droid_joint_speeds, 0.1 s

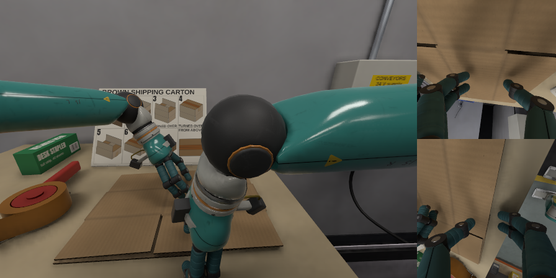R joints 70 33 -77 110 -131 72 77, 402 29 33, 27 25 -93, -91 -25 -34, 39, tips 0 -29 145, 12 28 147, -12 28 147. L joints 70 32 -59 54 -79 68 28, 565 59 41, -5 -55 -84, 100 3 -8, 59, tips 0 39 146, 12 -38 147, -12 -38 147. Torso joints 482. Base. Head 0 20. Camera 201 0 298, 94 0 -34, 0 -100 0

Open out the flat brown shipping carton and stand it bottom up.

[-0.07, 0.13, 0.00, -0.04, 0.11, -0.29, -0.36, 0.69, 0.000, 0.000, 0.000, 0.000, 0.000, 0.000, 0.000, 0.000, 0.000, -0.03, -0.06, -0.01, -0.10, -0.01, -0.04, -0.08, 0.53, 0.000, 0.000, 0.000, 0.000, 0.000, 0.000, 0.000, 0.000, 0.000, 0.000, 0.000, 0.000, 0.00, 0.00, 0.00]
